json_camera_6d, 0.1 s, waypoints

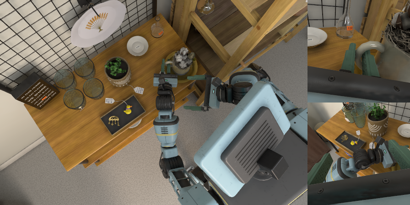R 139 -39 1135, -87 -3 48, 14 -97 19, 110. L 59 -195 1386, 4 -95 32, 100 5 1, 14. Camera 1399, 0 -19 -98
{"right": {"position": [0.139, -0.039, 1.135], "rotation": [-0.464, -0.230, -0.855, 0.137, -0.973, 0.187], "gripper": 0.110}, "left": {"position": [0.059, -0.195, 1.386], "rotation": [0.023, -0.321, -0.947, 0.999, 0.049, 0.007], "gripper": 0.014}}

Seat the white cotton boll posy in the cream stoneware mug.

{"right": {"position": [0.140, -0.038, 1.135], "rotation": [-0.464, -0.230, -0.855, 0.137, -0.973, 0.187], "gripper": 0.110}, "left": {"position": [0.059, -0.195, 1.390], "rotation": [0.029, -0.331, -0.943, 0.998, 0.055, 0.011], "gripper": 0.000}}
